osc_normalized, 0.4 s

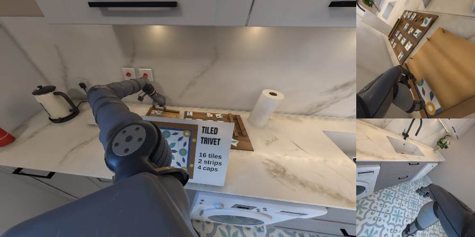R 425 -438 278, 0 0 -100, 100 0 0, 96, tips 15 -12 123, 21 106 124, 4 106 125, -13 107 122, -28 104 102. L 237 755 58, -3 28 -96, -80 56 19, 35, tips 15 -12 125, 15 -81 125, 6 -44 74, -10 -40 66, -22 -39 60. Base. Head 66 43. Camera 84 76 601, 30 67 -68, 91 -41 0

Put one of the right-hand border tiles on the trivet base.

[0.000, 0.000, 0.000, 0.000, 0.000, 0.000, -1.00, 0.000, 0.000, 0.000, 0.000, 0.000, 0.000, 0.000, 0.000, 0.000, 0.000, 0.000, 0.000, 0.000, 0.000, 0.000, -0.003, 0.004, 0.009, 0.000, 0.000, 0.000, 0.25, 0.000, 0.000, 0.000, 0.000, 0.000, 0.000, 0.000, 0.000, 0.000, 0.000, 0.000, 0.000, 0.000, 0.000, 0.000, 0.000, 0.000, 0.000, 0.000, 0.000]
